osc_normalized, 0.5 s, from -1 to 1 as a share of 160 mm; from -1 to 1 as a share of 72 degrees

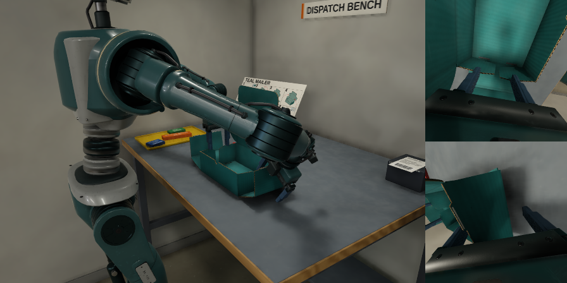R 432 -201 58, 0 57 -82, 0 -82 -57, 110. L 432 117 92, 1 0 -100, -100 -1 -1, 67. Base. Camera -159 -906 519, 46 83 -33, 87 -49 -3

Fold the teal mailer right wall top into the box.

[0.004, 0.229, 0.214, 0.045, -0.002, 0.000, -1.00, 0.000, 0.000, 0.000, 0.000, 0.000, 0.000, -0.23, 0.000, 0.000, 0.000]
